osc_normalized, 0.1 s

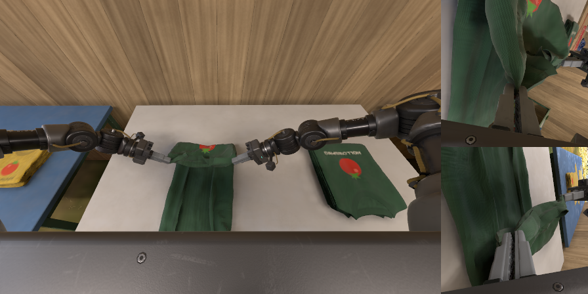R 423 -62 130, -8 84 -53, 0 54 84, 4. L 427 222 127, -7 -84 -54, 0 -54 84, 4. Base. Head 0 55. Camera 123 0 661, 57 0 -82, 0 -100 0

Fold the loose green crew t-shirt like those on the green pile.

[-0.067, 0.002, -0.006, -0.007, -0.015, 0.013, 0.90, -0.066, 0.005, -0.010, 0.008, -0.014, -0.011, 1.00, 0.000, 0.000, 0.000, 0.000, 0.000]
